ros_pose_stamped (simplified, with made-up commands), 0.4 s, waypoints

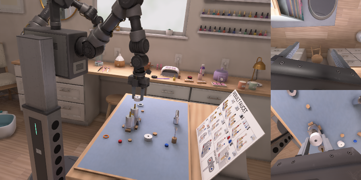R 39 -584 151, 1 -1 -100, -2 -100 1, 40. L 456 -20 299, 0 0 -100, 0 100 0, 110. Base. Camera -963 -1021 619, 85 38 -36, 43 -90 6
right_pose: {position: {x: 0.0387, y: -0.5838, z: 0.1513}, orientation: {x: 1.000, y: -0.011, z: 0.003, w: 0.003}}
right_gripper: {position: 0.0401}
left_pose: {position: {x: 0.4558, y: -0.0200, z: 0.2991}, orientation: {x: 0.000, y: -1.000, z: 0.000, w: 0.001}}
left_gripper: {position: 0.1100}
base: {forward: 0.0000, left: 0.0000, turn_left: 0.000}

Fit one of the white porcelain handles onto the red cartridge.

right_pose: {position: {x: 0.0188, y: -0.5704, z: 0.1466}, orientation: {x: 1.000, y: -0.018, z: 0.000, w: -0.003}}
right_gripper: {position: 0.0307}
left_pose: {position: {x: 0.4563, y: -0.0203, z: 0.2989}, orientation: {x: 0.000, y: -1.000, z: 0.000, w: 0.000}}
base: {forward: -0.0001, left: 0.0000, turn_left: 0.000}
